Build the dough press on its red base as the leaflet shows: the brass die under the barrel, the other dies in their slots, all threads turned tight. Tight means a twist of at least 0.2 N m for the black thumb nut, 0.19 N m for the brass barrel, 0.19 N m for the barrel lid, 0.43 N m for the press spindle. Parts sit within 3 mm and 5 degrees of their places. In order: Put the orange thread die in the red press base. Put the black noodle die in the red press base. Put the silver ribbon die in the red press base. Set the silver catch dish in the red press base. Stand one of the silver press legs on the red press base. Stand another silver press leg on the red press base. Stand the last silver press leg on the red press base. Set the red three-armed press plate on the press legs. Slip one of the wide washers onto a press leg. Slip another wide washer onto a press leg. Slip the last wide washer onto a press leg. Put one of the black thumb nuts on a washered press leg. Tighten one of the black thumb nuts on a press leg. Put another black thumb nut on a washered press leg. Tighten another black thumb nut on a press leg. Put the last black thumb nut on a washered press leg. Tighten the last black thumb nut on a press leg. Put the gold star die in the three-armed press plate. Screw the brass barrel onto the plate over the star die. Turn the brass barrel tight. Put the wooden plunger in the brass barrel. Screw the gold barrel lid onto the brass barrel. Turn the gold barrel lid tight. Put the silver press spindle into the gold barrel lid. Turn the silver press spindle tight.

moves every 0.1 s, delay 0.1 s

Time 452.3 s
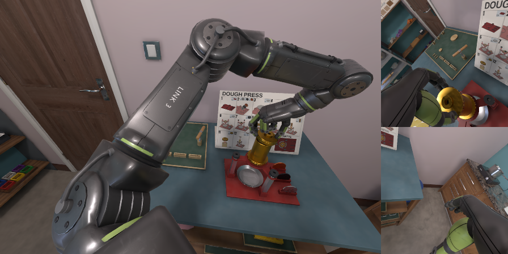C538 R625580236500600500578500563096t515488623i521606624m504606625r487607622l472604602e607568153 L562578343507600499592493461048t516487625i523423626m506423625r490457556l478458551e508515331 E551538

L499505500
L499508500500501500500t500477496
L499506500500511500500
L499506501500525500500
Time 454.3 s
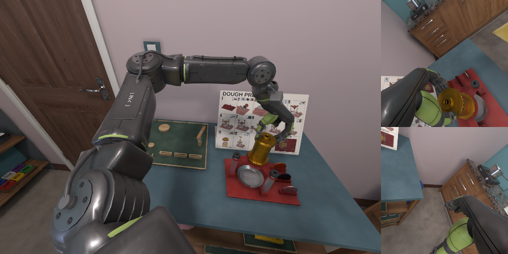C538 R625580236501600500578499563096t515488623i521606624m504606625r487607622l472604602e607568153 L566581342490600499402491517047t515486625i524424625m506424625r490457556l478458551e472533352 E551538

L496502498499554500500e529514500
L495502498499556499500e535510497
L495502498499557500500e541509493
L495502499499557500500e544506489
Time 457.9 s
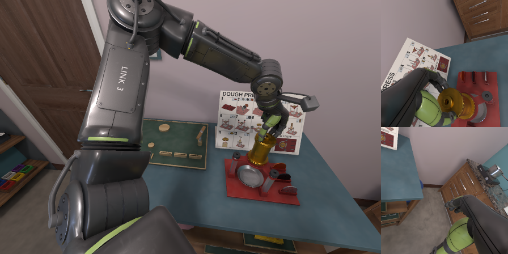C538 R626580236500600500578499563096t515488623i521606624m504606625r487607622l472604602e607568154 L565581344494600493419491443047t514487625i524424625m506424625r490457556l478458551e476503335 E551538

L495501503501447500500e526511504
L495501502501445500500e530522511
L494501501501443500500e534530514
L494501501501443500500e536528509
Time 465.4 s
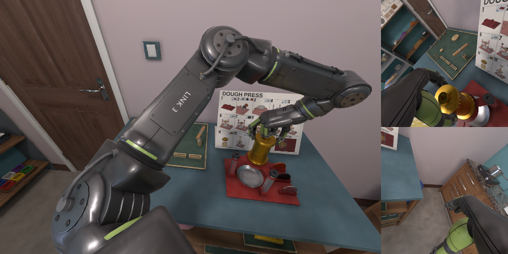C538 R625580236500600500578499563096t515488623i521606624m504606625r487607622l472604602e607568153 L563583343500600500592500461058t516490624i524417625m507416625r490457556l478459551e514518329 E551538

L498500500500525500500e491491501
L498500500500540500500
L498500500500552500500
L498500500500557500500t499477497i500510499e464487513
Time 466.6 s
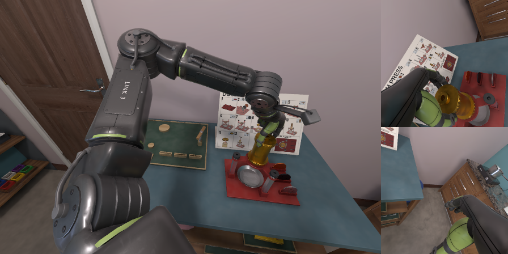C538 R625581236500600500578499563096t515488623i521606624m504606625r487607622l472604602e607568153 L564583342499600500416499446058t515490624i525417625m507416625r490457556l478459551e471520346 E551538

L499499501500541499500
L499499501500540499500e494535512
L499499502500540500500e502543513
L499499502499542500500
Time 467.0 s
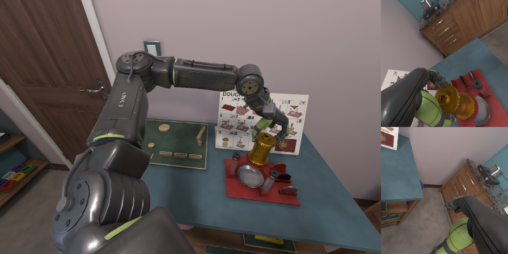C538 R625580236501600500578499563096t515488623i521606624m504606625r487607622l472604602e607568153 L564583342500600501400500505058t515490624i525417625m507416625r490457556l478459551e465532351 E551538

L499499502499544500500
L499500502499548500500
L499500501499553500500
L500500501500556500500
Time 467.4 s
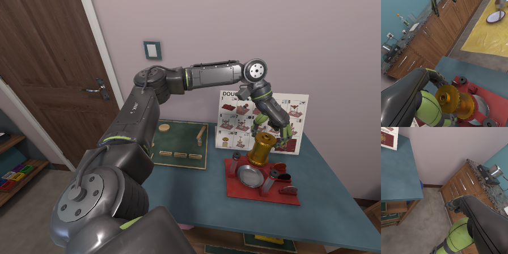C538 R625580236501600500578499563096t515488623i521606624m504606625r487607622l472604602e607568153 L564583343500600501427499568058t515489624i525416625m507416625r490457556l478459551e473543354 E551538

L500500501500557500500e557505490
L500500500499558501500
L500500500500558501500e558497478
L499500500500549501500e546489478
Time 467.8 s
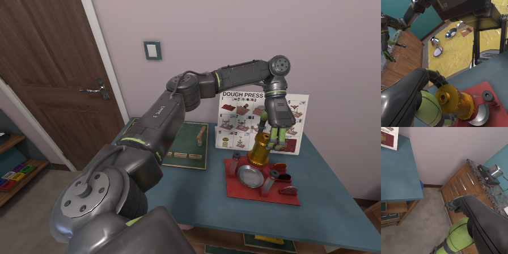C538 R625580236501600500578499563096t515488623i521606624m504606625r487607622l472604602e607568153 L564583343501600500505500600058t515489624i525416625m507415625r490457556l478459551e495546350 E551538

L499500499500537501500e531474478
L499500499500530501500e525465476
L499500499500528500500e525465473
L499500499500529500500t501477497i498510500e525469470
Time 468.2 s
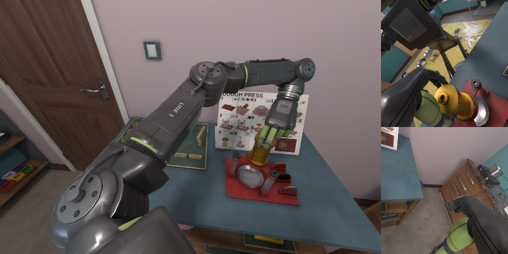C538 R625581236501600500578499563096t515488623i521606624m504606625r487607622l472604602e607568153 L563583343500600500557500582058t515490624i525417625m507416625r490457556l478459551e510536341 E551538

L499499499501532500500e523475471
L499499500501526501500e517486478
L498499500500513501500
hold
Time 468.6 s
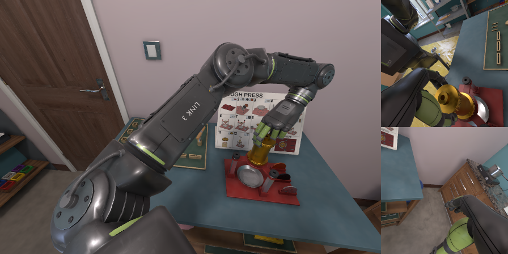C538 R625581236500600500578499563096t515488623i521606624m504606625r487607622l472604602e607568153 L563583343500600500584500554058t516490624i524416626m507416625r490457556l478459551e518525330 E551538

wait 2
Lt500489499i500505500m500506499
Lt501500500i501500500m500501500
Lt500502500i500498500m500498500
L499500500500498500500t500503500i500496500m500496500
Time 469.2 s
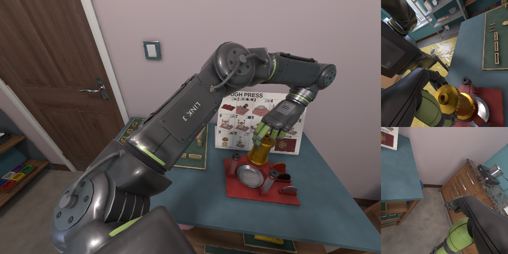C538 R625580236500600500578499563096t515488623i521606624m504606625r487607622l472604602e607568153 L563583343500600500585500553060t516491624i524416626m506416625r490457556l478459551e518525329 E551538

L499500500500488500500t500507500i499492500m500492500r500501502l500501501
L498499500500475500500t499507500i500494500m500494500r501504504l501502505e489513516
L498499500500460499500t499504500m500497500r500501505l500501504e476518528
L497499501500449499500r500501503l500501503e463521535
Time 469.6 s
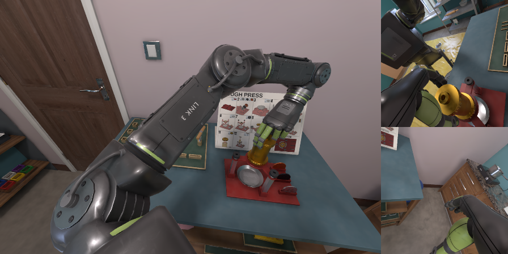C538 R625581236500600500578499563096t515488623i521606624m504606625r487607622l472604602e607568153 L563583343500600500573500568073t516497625i524409626m507408625r490458558l478460552e516527333 E551538

L497499501500444499500t500499500r500499504l500501504e454519535
L498498501500442499500l501501504e448513530
L498498499500442499500r500499503e444512525
L499498498500442499500r500500502l501500502
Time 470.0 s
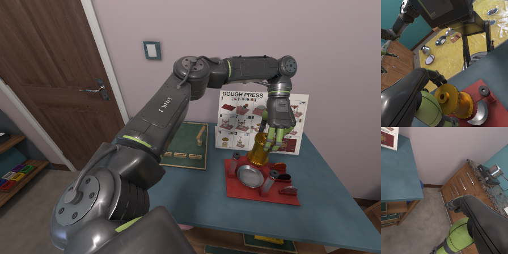C538 R625580236500600500578499563096t515488623i521606624m504606625r487607622l472604602e607568152 L563584343500600501501499600074t515498624i524408626m507408625r490459563l478461558e497534347 E551538

L499498499500443499500
L499498499500444499500r500501501e451487502
L499498499500449498500r500501501
L499499499500455498500
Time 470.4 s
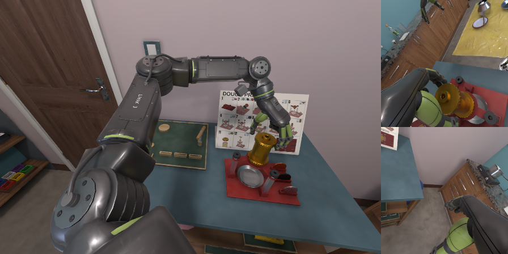C538 R625580236501600500578499563096t515488623i521606624m504606625r487607622l472604602e607568153 L563583343498600501424498565074t515498624i524408626m507408625r490459565l479461560e474533351 E551538

L500499499500458499500e482476491
L500499498500462499500
L499498498500465499500e499467484
L499499499500465500500e505470485
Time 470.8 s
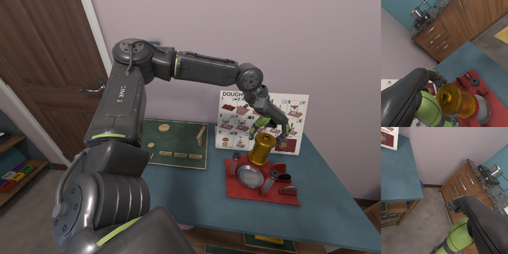C538 R625580236501600500578499563096t515488623i521606624m504606625r487607622l472604602e607568153 L564583343500600500400500506074t515498624i524408626m507408625r490460566l479461560e465524348 E551538

L499499499500465500500e509484491
L499499499500465500500e512498499
L500499500500463500500e517505503
L500499500500456499500e527505502
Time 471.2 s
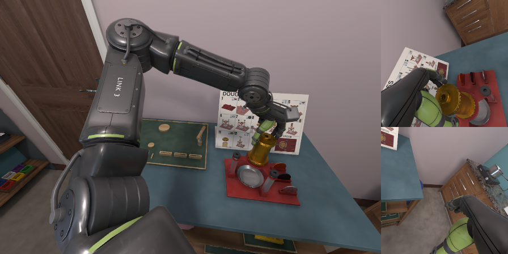C538 R625580236500600500578499563096t515488623i521606624m504606625r487607622l472604602e607568153 L563583343499600500411500455074t515498624i524408626m507408625r490460566l479461560e468516344 E551538

L500499500500448499500
L500499499500444500500
L500499499500443501500e553485478
L499500499500442501500
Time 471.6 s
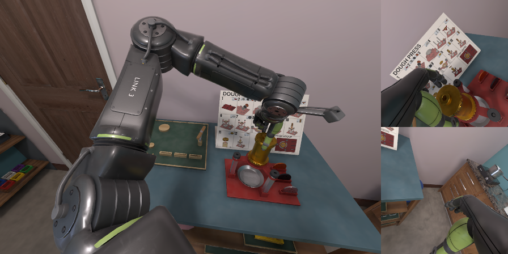C538 R625580236501600500578499563096t515488623i521606624m504606625r487607622l472604602e607568153 L564583343501600500465500406074t515498624i524408626m507408625r490460566l479461560e484514341 E551538

L498500499500443500500e548499478
L498500499500450500500
L498499500499461500500
L498499500499476500500
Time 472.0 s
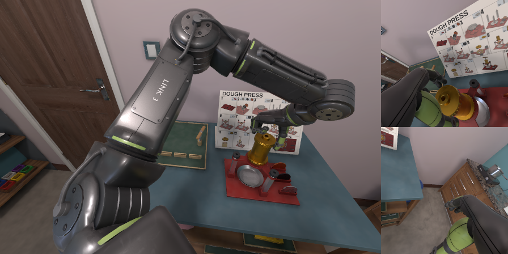C538 R625580236500600500578500563096t515488623i521606624m504606625r487607622l472604602e607568153 L563583343501600501545500411074t515498624i524408626m507408625r490460566l479461560e503513333 E551538

hold
hold
Lt500497500i499502500m500504500
L499500500500500500500t500488500i499511500m500512500
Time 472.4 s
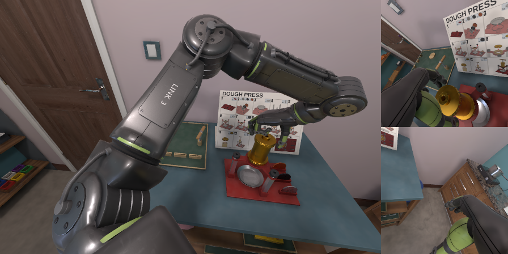C538 R625580236501600500578499563096t515488623i521606624m504606625r487607622l472604602e607568153 L563583343500600500563500423074t515498624i524408626m507408625r490460566l479461560e507514332 E551538

Lm500512500
Lt500496500i500509500m500505500
L498499500t500497500i500499500
L498499500500502500500t501488500i500503500m500506499r500500498l500499498
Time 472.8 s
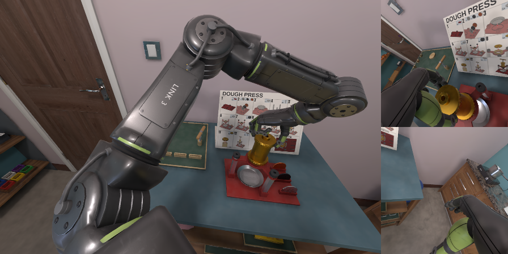C538 R625580236500600500578499563096t515488623i521606624m504606625r487607622l472604602e607568153 L564583343500600500563500423061t515492625i523416626m507416626r490460566l479461560e507515332 E551538

L499499500500512500500t501479498i499507499m500509498r500500497l500500497
L498499500500525500500t501477497i499509499m500511498l501500497e485493505
L498499501500541500500t501477497i499510499m500512498r500500497l501500497
L498499501500552500500t500478497i499511499m500513498r500500497e461495516
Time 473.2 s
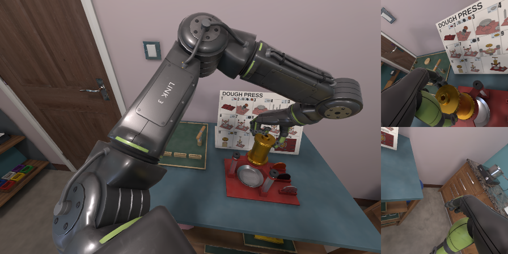C538 R625580236500600500578500563096t515488623i521606624m504606625r487607622l472604602e607568153 L563583343500600500547500412059t516490625i523416625m506416625r490460563l479461557e503513333 E551538

L498499501500557500500l500500498
L498499501500558500500r500500497l500500498
L498499500500556499500e449516522
L498498500500554499500m500512498r500499497l500499498
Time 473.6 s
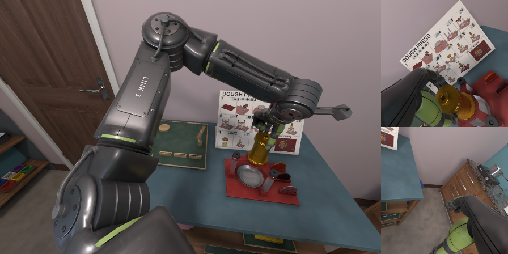C538 R625580236500600500578499563096t515488623i521606624m504606625r487607622l472604602e607568153 L564583343499600500467500406058t516490625i523417625m506417625r490460560l479461554e484514342 E551538

L498498500500550500500
L498499500500545500500e470522511
L498499501500542499500t498478497r499499499l500499499
L498498501499540499500e486528511
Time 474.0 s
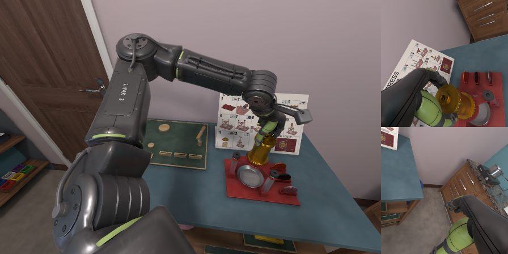C538 R625580236500600500578500563096t515488623i521606624m504606625r487607622l472604602e607568153 L564583342499600501411499455058t516490625i523417625m506416625r491459557l479460552e468523348 E551538

L498498501499540500500e495533512
L498499501499540500500r500499499l500499499
L498499501499541500500
L498499501499542500500
